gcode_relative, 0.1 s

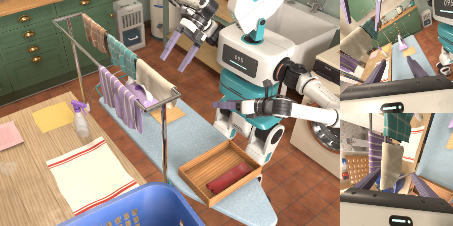R 510 -43 1347, 72 1 -70, -69 5 -72, 113. L 420 156 1214, 12 -90 -42, -93 5 -36, 76. Base. Camera 1276 843 2102, -49 -58 -66, -76 65 -1

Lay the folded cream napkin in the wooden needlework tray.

T1 G91 G1 X2.7 Y3.4 Z1.3 A-0.4 B0.4 C-0.6 S118.4
T2 G91 G1 X-1.2 Y1.4 Z-4.7 A-1.6 B2.3 C-1.2 S79.2
